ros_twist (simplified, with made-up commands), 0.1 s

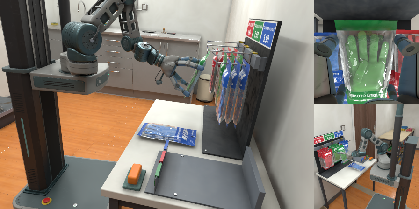R 603 15 225, 93 -9 -35, 31 68 66, 160, tips 0 -90 157, 90 0 157, 0 90 156, -90 0 157. Base. Camera 525 -979 489, -8 92 -38, 99 11 7

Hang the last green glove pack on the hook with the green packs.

twist: {linear: {x: 0.061, y: -0.006, z: -0.002}, angular: {x: 0.00, y: 0.00, z: 0.00}}
gripper: {position: 0.146}
thumb: {thumb_x: 0.000, thumb_y: 0.000, thumb_z: 0.000}
index: {index_x: 0.000, index_y: 0.000, index_z: 0.000}
middle: {middle_x: 0.000, middle_y: 0.000, middle_z: 0.000}
ring: {ring_x: 0.000, ring_y: 0.000, ring_z: 0.000}
cmd_vel: {linear: {x: 0.000, y: 0.000}, angular: {z: 0.00}}
